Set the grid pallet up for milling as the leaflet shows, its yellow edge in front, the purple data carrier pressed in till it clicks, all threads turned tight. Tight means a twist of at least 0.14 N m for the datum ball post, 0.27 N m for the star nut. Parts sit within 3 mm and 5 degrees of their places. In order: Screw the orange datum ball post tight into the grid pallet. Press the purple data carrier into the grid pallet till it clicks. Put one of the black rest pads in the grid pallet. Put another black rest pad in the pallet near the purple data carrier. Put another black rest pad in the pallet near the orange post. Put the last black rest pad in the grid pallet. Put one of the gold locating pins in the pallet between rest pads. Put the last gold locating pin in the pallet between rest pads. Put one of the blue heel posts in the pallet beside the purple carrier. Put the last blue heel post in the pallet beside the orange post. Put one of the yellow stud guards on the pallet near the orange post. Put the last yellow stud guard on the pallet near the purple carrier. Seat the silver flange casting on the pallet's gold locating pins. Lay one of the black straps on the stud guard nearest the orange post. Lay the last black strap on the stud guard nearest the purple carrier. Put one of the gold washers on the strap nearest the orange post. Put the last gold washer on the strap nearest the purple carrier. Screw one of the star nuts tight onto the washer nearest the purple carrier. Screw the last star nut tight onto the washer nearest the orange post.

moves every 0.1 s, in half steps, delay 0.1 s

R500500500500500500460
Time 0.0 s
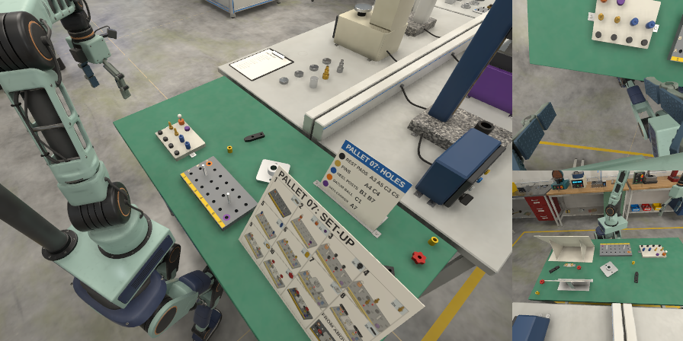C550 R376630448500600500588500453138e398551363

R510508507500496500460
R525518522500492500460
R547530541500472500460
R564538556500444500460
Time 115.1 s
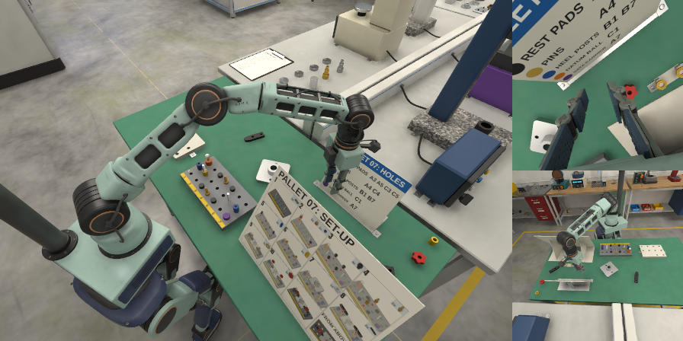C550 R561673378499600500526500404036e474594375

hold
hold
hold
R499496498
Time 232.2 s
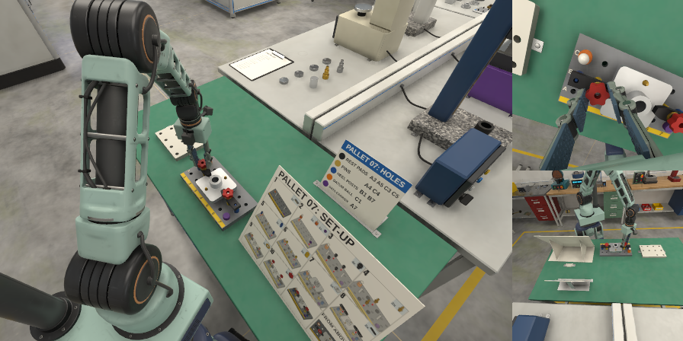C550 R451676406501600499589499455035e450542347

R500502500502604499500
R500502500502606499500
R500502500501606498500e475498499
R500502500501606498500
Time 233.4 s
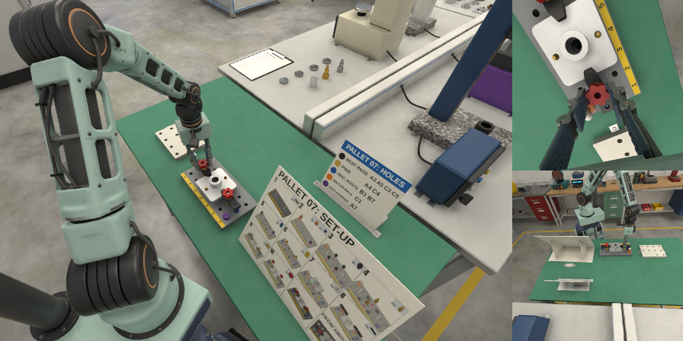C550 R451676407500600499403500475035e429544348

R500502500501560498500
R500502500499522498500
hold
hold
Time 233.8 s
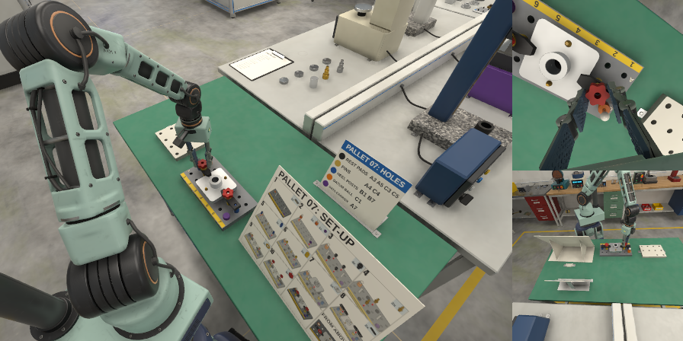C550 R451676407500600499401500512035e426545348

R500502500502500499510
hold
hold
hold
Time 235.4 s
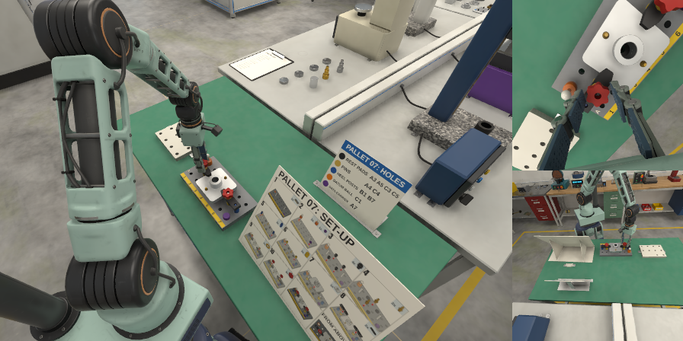C550 R451676407500600500516500401045e444542347

R500500500501394502500
R500500500501394502500
R502500499500394500500
R500500500500392500500
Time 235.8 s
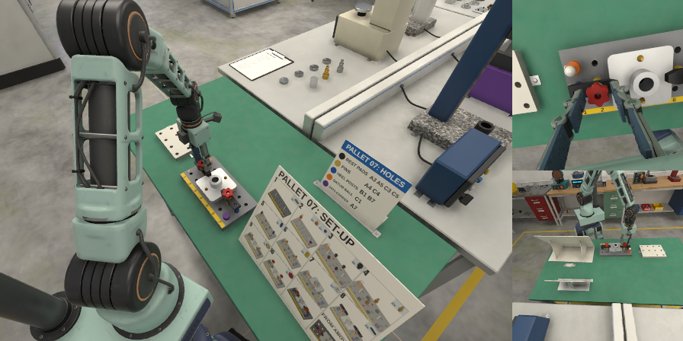C550 R451676407500600500583500444045e452542346

R500500500500396500500
R500500500500394500500
R500500500500394500500
R500500500500394500500
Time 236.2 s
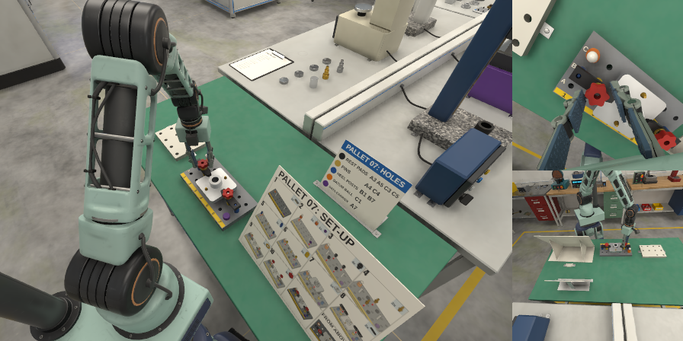C550 R451676406500600500598500520045e459543346

R500500500500392500500
R500500500500394500500
R500500500500396500500
R500500500500394500500
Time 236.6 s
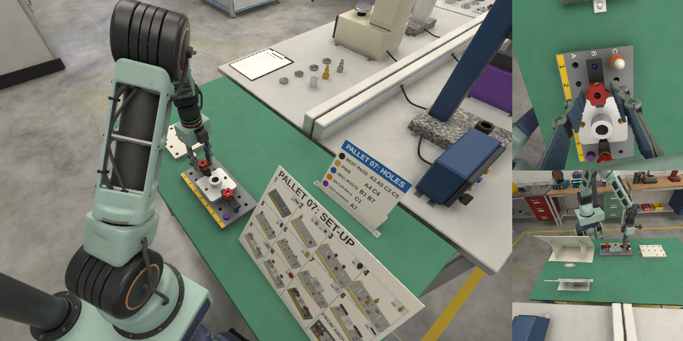C550 R451676407500600500554500584045e467545346

R500502500500392500500e545516497
R500500500500394500500
R500500500500392500500
R500500500500394500500
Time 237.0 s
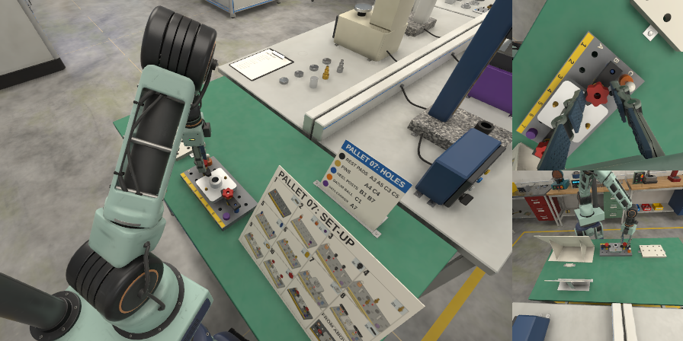C550 R451676407500600500476500597045e476548345

R500502500500392500500
R500500500501394502500
R500500500500394500500
R499500498500392500500
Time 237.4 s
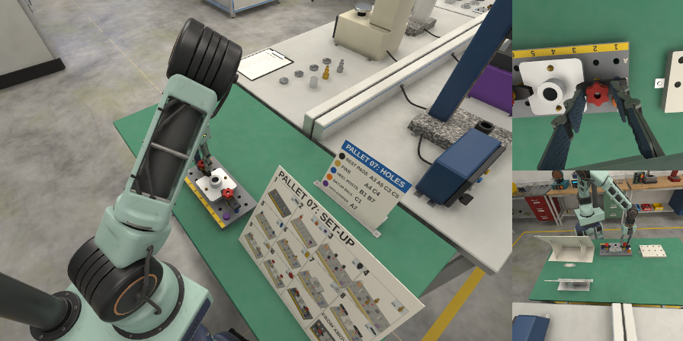C550 R451676407500600500413500550045e484553345

R500500500500400500500
R502500499500440500500
R500502500500480500500
hold
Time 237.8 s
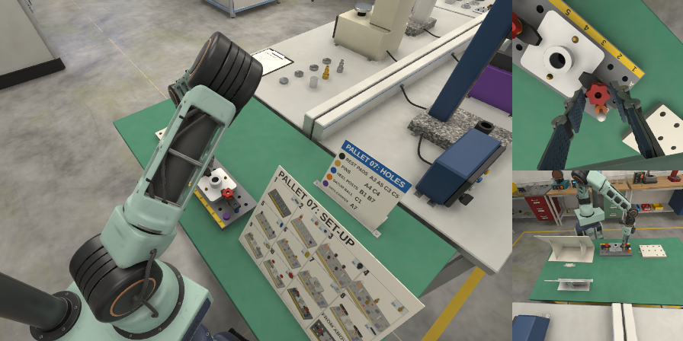C550 R451676406500600500400500494045e489556345

hold
R500500500500500500460
R500498500500500500460
R500498500500500500460
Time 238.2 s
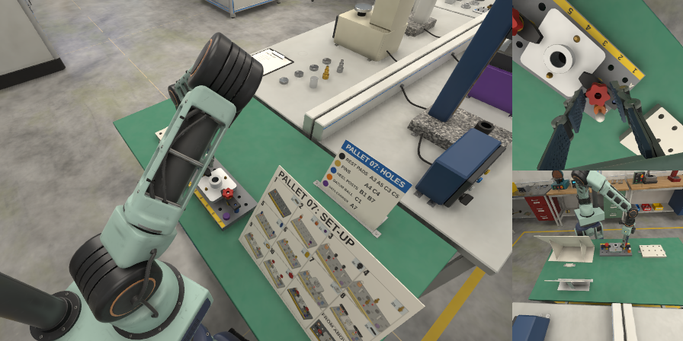C550 R451676406500600500400500493040e488556345

R502500501500500500463
hold
hold
R500500500500508500500
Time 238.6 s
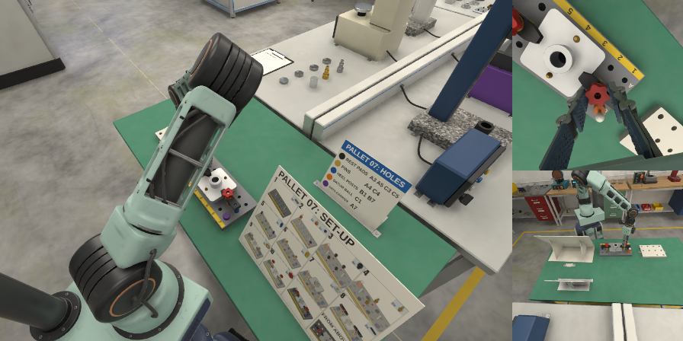C550 R451676406500600500400500493035e488556345

R500500500500546500500
R500500500500586500500
R500500500500602500500e473480500
R500500500500606500500
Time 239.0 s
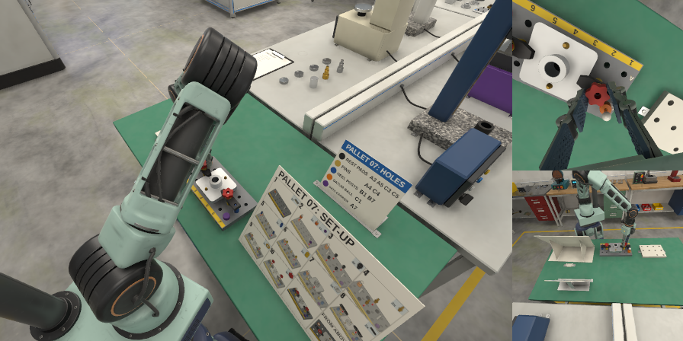C550 R451676406500600500406500535035e484553345

R500500500500608500500
R501500502500606500500
R501500502500606500500
R500500500500606500500
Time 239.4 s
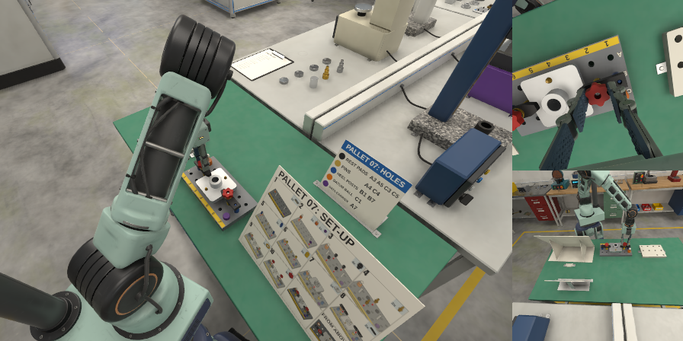C550 R451676406500600500460500592035e476548345

R500500500500606500500
R500500500500604500500
R500500500500606500500
R500500500500608500500
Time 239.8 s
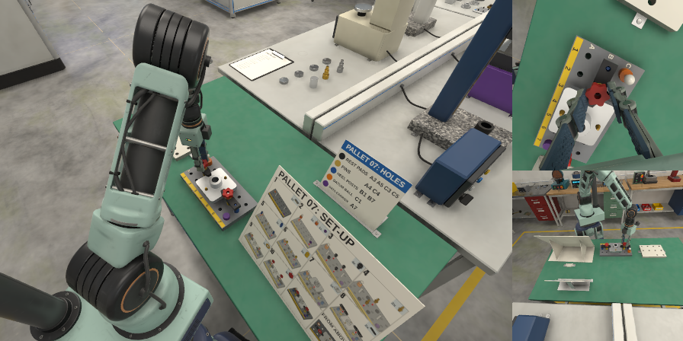C550 R451676406500600500538500592035e468545345

R500500500500608500500
R500500500500604500500
R501500502498604501500
R500500500498608501500
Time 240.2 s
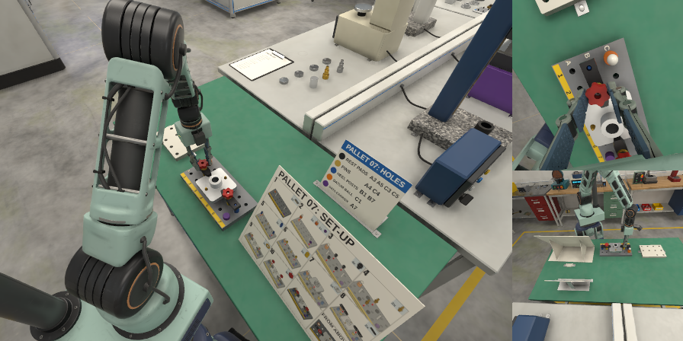C550 R451676406500600500593500537035e459543346

R500500500500608500500
R500500500500608500500
R500500500500606500500
R500500500500606500500
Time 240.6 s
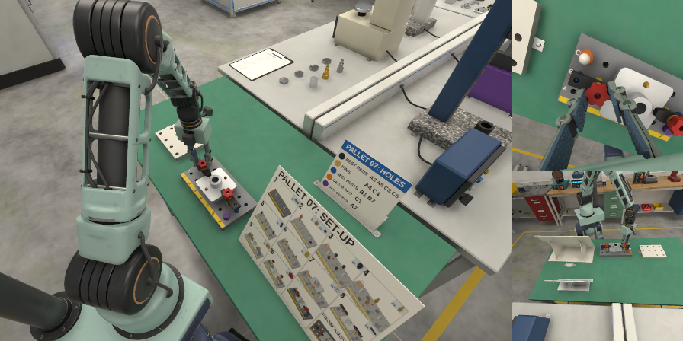C550 R451676406500600500591500458035e451542347

R500500500500608500500
R500500500500606500500
R500500500500604500500
R500500500500606500500
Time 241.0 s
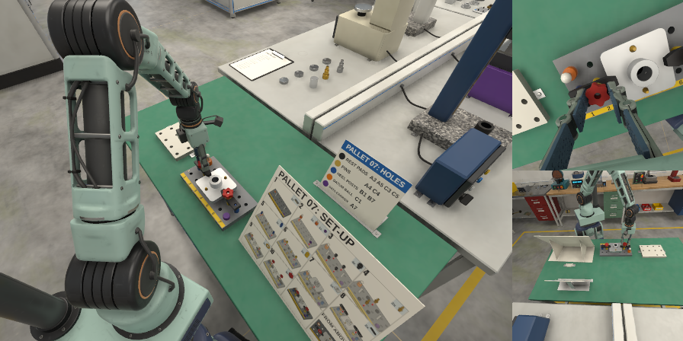C550 R451676406500600500532500405035e443542347

R500500500500604500500
R500500500500606500500e472502504
R500500500500606500500
R500500500500606500500
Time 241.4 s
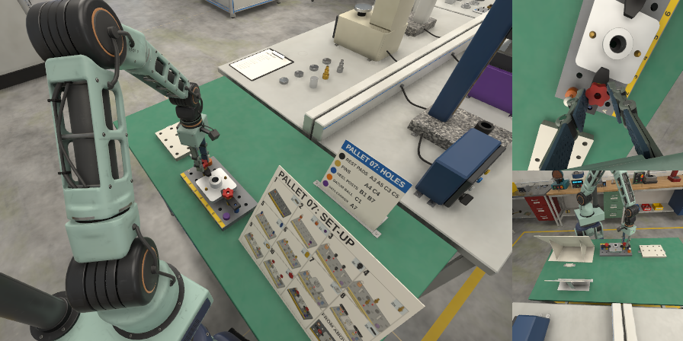C550 R451676406500600500455500411035e437542348

R500500500500608500500
R500500500500606500500
R501500502500606500500
R501500502500598500500
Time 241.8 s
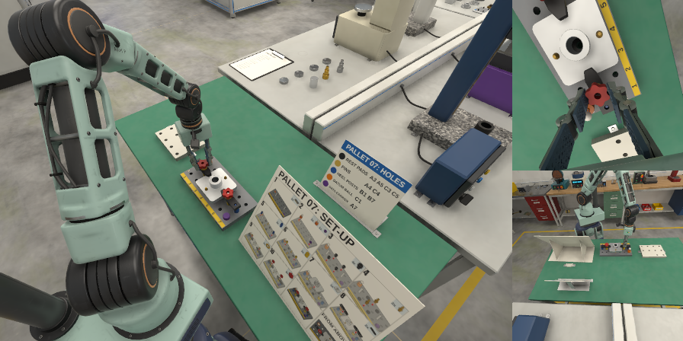C550 R451676406500600500404500471035e428544348

R501500502500562500500
hold
hold
hold
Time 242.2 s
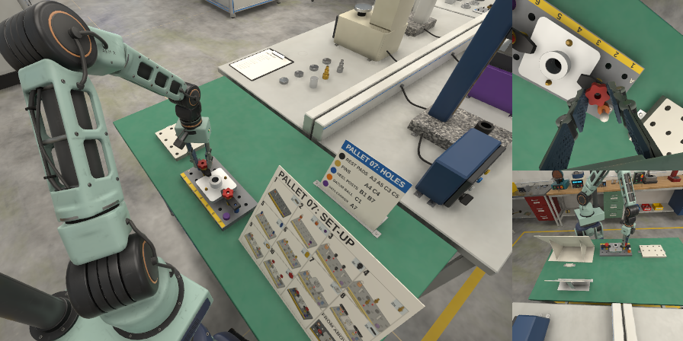C550 R451676406500600500400500509035e425545348

R501500502500498500510
hold
R500500500
hold
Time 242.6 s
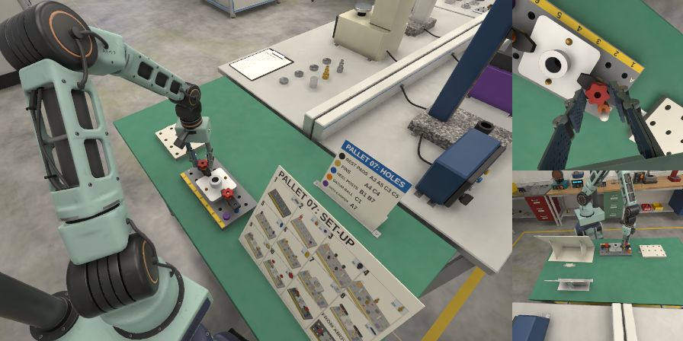C550 R451676407500600500400500508046e425545349

R499500498500476500500
R500500500500434500500
R500500500500404500500
R500500500500394500500
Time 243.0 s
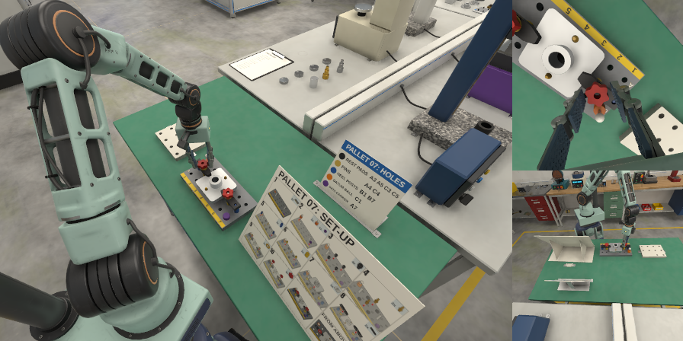C550 R451676407500600500403500476046e430544348

R500500500500394500500
R500500500500394500500
R500500500500392500500
R500500500500394500500
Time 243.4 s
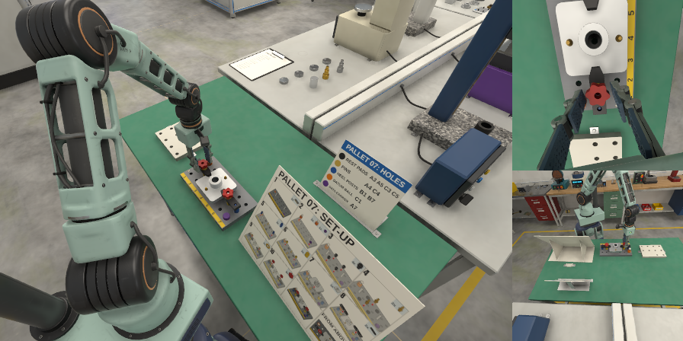C550 R451676407500600500450500414046e437542348

R502500499500394500500
R500500500500396500500
R500498500500394500500
R500498500500394500500
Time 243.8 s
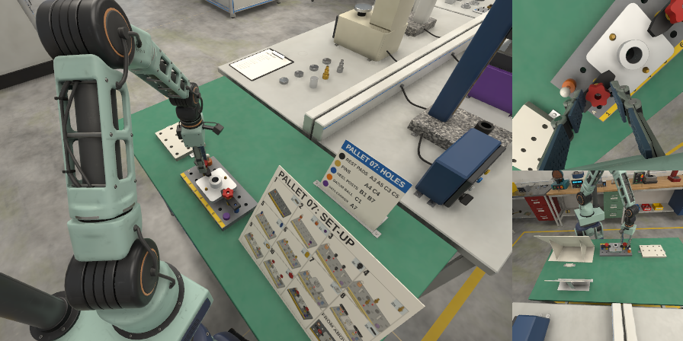C550 R451676407500600500528500404046e445542347

R500500500500394500500
R500502500500394500500
R500500500500394500500
R500500500500394500500
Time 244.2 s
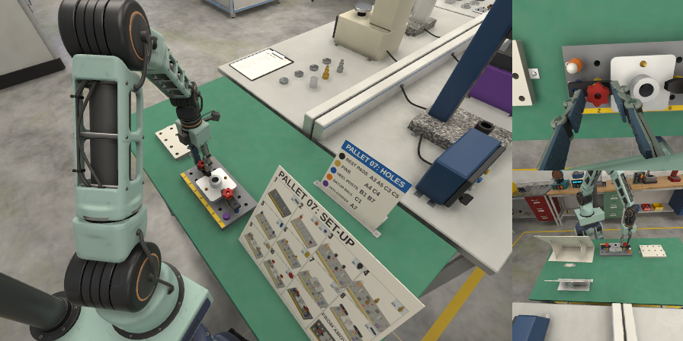C550 R451676407500600500589500454046e452542347

R500500500500396500500e543508498
R500500500498394501500
R502500499500394500500
R500500500500394500500
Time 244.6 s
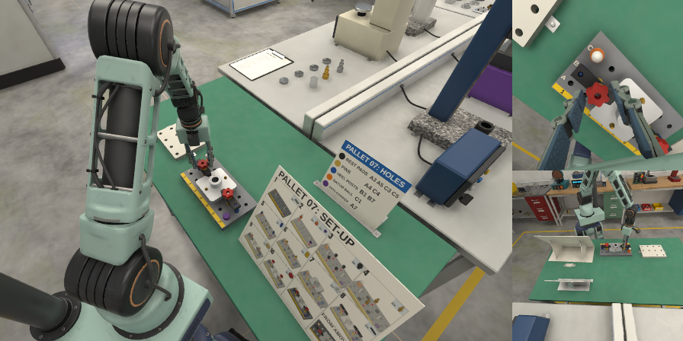C550 R451676407500600500595500531046e461543346

R499500498500392500500
R500500500500394500500
R500502500500394500500
R500500500500394500500
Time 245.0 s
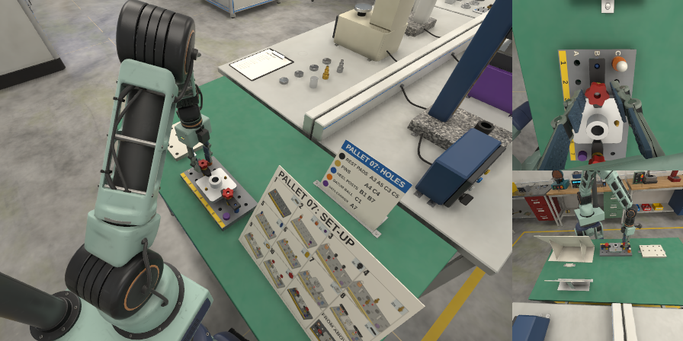C550 R451676406500600500543500590046e469545346

R500500500500394500500
R500500500500394500500
R500500500500394500500
R500500500500394500500
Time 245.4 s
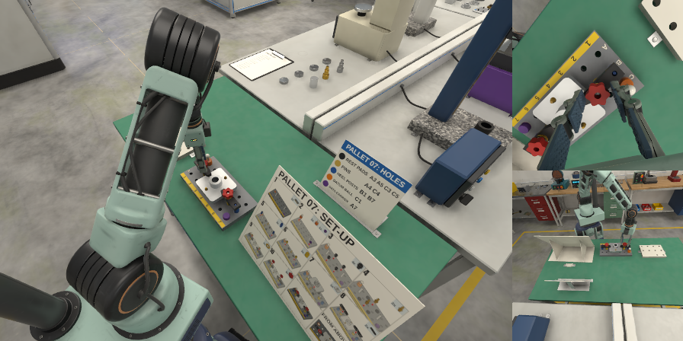C550 R451676407500600500465500594046e477549345

R500500500500396500500
R500502500500394500500
R500502500500394500500
R502500499500394500500e543530496
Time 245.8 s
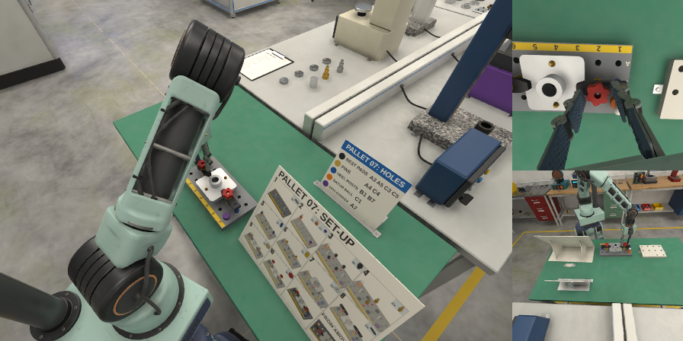C550 R451676406500600500408500540046e485554345

R500500500500418500500
R500500500500460500500
hold
R500500500501500502500
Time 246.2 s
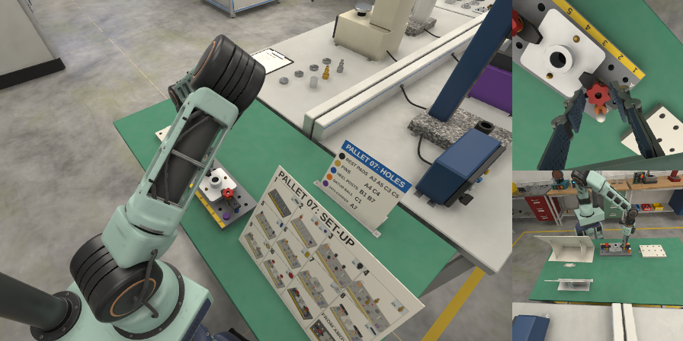C550 R451676407501600500400500493046e489557345

hold
hold
R498500501500500500460
R498500501500500500460
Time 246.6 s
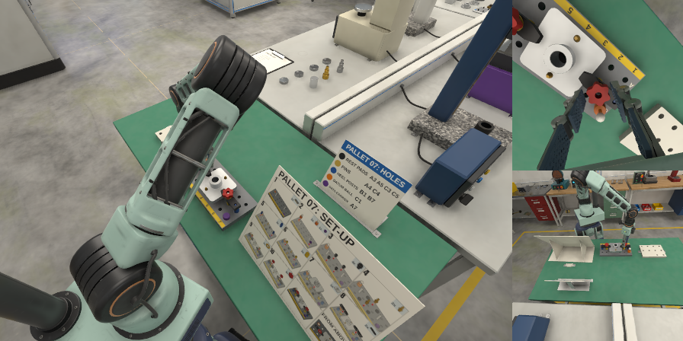C550 R451676407500600500400500493046e490557345

R500500500500500500460
R500500500500500500460
hold
hold
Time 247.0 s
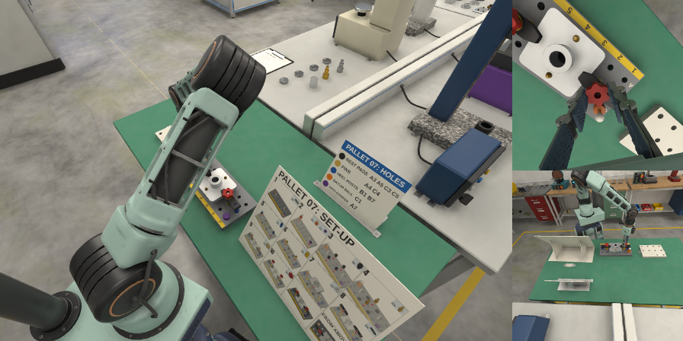C550 R451676407500600500400500493036e490557345

R502500499500524500500
R502502499500568500500
R500502500500596500500
R500502500500604500500
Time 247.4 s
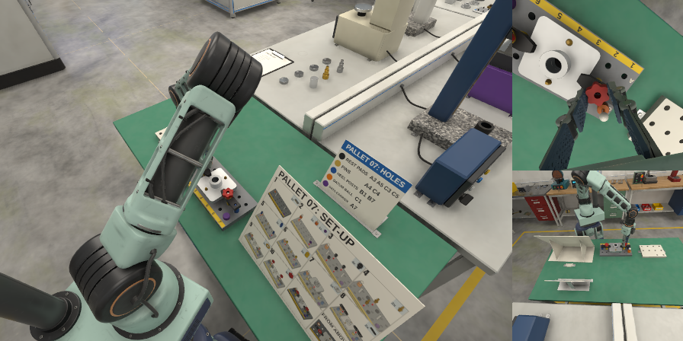C550 R451676407500600500403500526036e485554345

R500502500500606500500
R500502500498608501500
R500502500498606501500
R500502500500606500500
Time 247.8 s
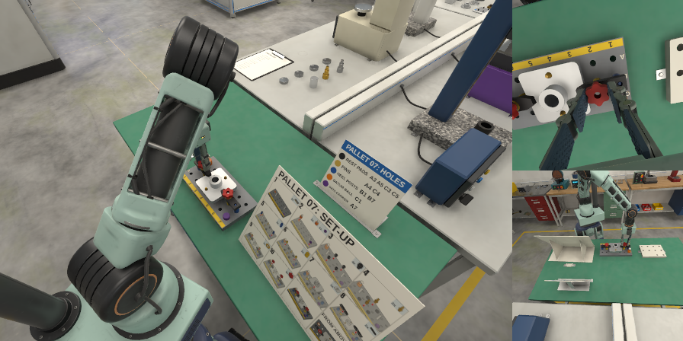C550 R451676407499600500451500587035e477549345

R500502500499606498500
R500502500498606501500
R500502500500608500500
R500502500498608501500
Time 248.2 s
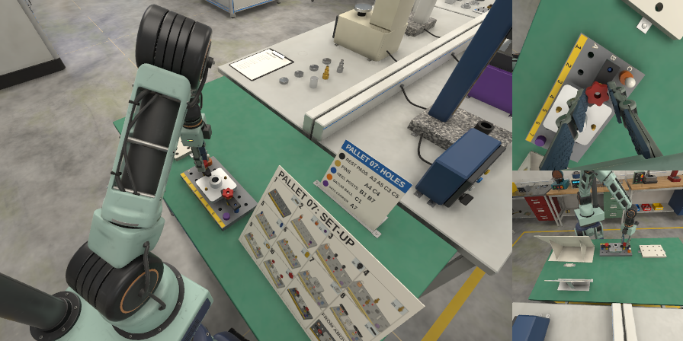C550 R451676406499600501529500596035e469545345

R501502502498608501500
R501502502498606501500
R501502502498604501500
R501502502498606501500
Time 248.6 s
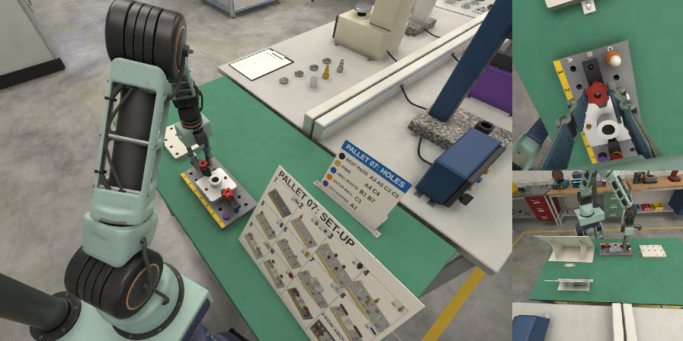C550 R451676406500600500589500545035e460543346

R501502502498606501500e470496504
R501502502500604500500
R501502502500604500500
R501502502500608500500
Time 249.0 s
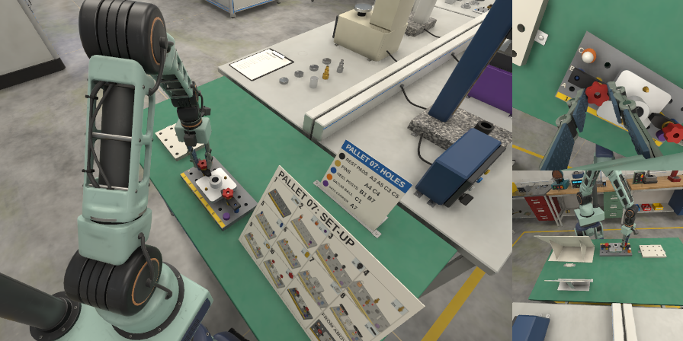C550 R451676406500600500595500468035e453542347

R501502502500606500500
R501502502500606500500
R501502502500608500500
R502502501500606500500
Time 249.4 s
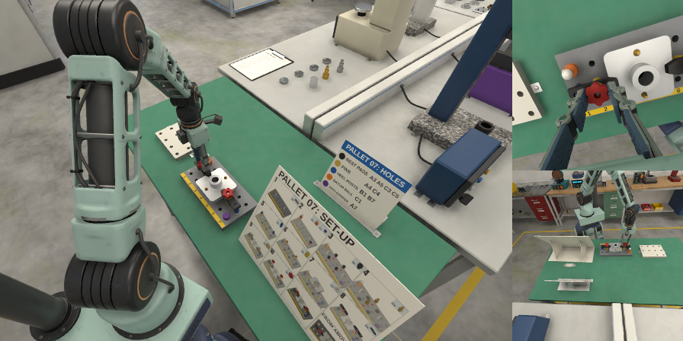C550 R451676406500600500542500409035e445542347

R502502501500606500500
R502502501500606500500
R502502501500606500500
R500502500500606500500
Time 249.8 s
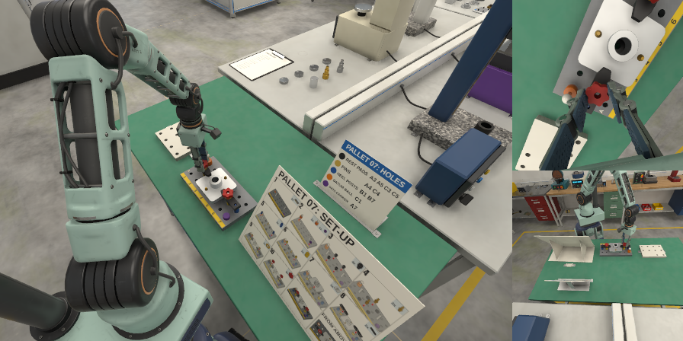C550 R451676406499600500464500407035e437542348

R500502500499606498500
R500502500498608501500
R502502499498606501500e470510504
R502502499498606501500
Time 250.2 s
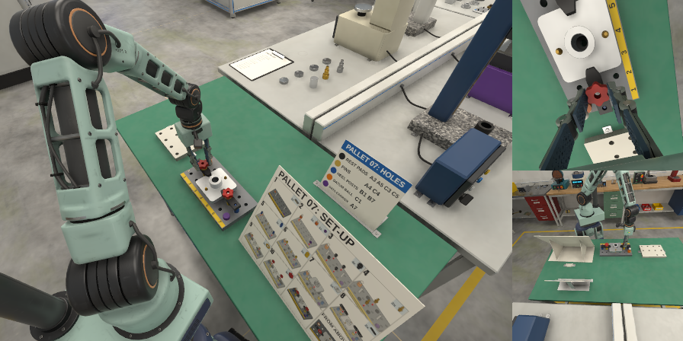C550 R451676407500600500408500462035e429544348

R500502500498582501500
R500502500500538500500
R500502500500510500500
hold
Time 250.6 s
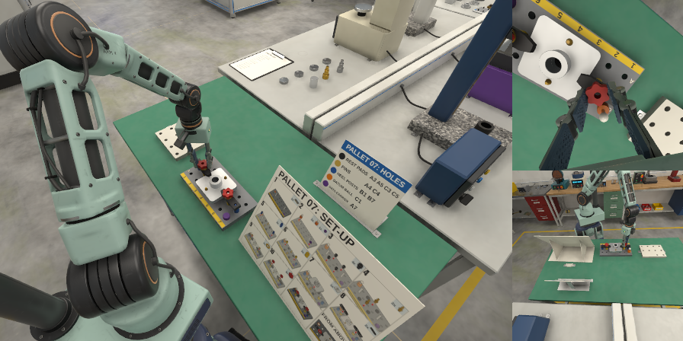C550 R451677407500600500400500508035e426545349

hold
R500502500500500500510
hold
hold
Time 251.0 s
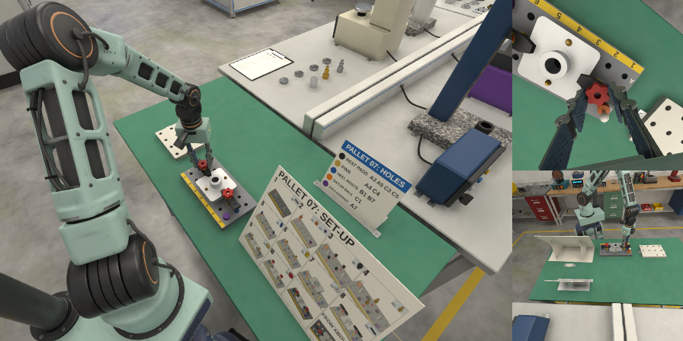C550 R451677407500600500400500509045e426545349

hold
R500500500500474500500
R500500500500432500500
R502498499500404500500
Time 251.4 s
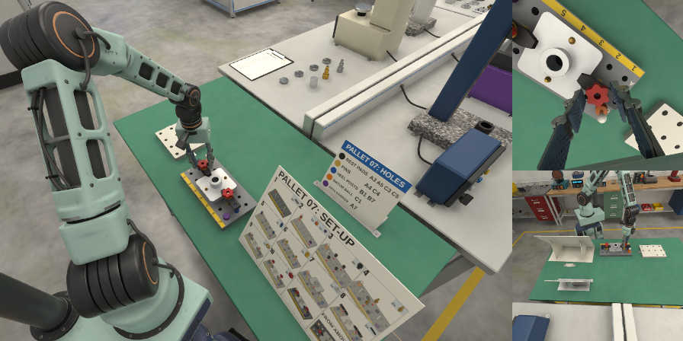C550 R451677406500600500401500485046e428545349

R500500500500394500500
R500500500500394500500
R501500502500396500500
R500500500500394500500
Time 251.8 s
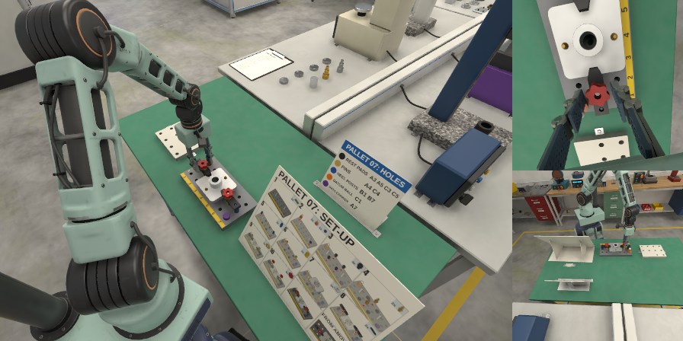C550 R451677407500600500442500419045e436543348

R500500500500394500500
R500500500500394500500
R500500500500396500500
R500498500500394500500
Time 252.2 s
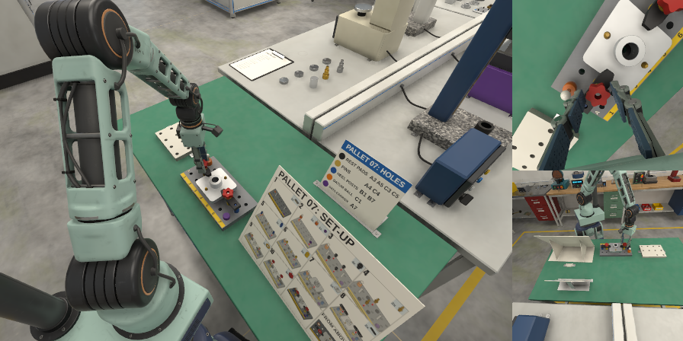C550 R451677407501600500519500402045e443542347

R500498500500396500500
R500500500500394500500
R500502500500394500500
R500500500500396500500
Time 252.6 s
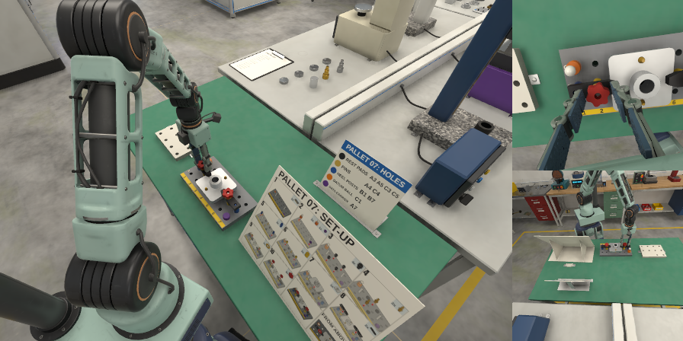C550 R451677407501600500583500445045e450542347

R500500500500394500500
R500500500498394501500e545506497
R500500500498392501500
R502500499500394500500
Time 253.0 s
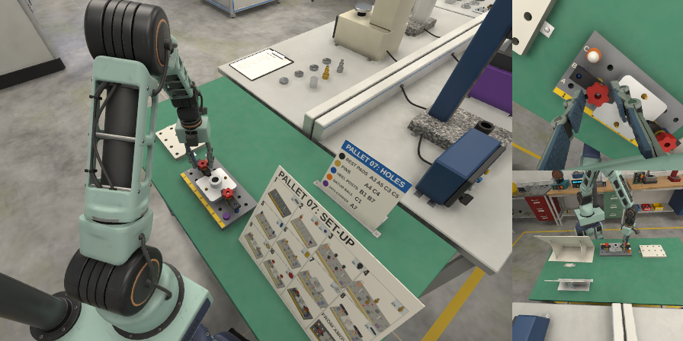C550 R451677407500600500598500522046e459543346

R499502498500394500500
R499500498500396500500
R501500502500396500500
R500500500500396500500
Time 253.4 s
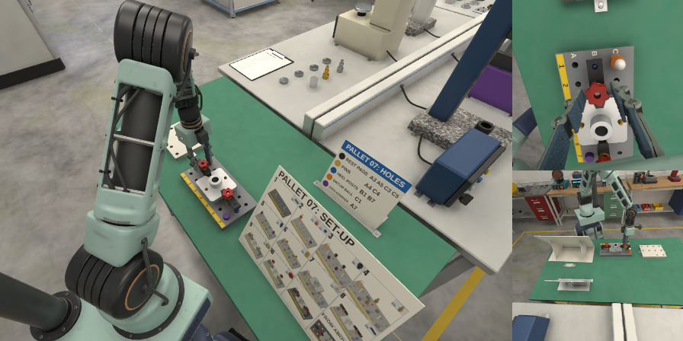C550 R451677406500600500552500586045e467545346

R500500500500396500500
R500500500500394500500
R500502500500392500500
R500500500500394500500
